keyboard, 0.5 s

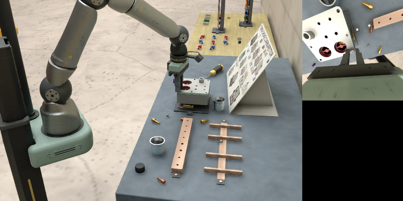R 90 644 1323, 0 100 0, -41 0 -91, 18. Base. Camera 746, -2 47 88, 100 4 0

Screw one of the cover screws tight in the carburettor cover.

> a1 f1 q48
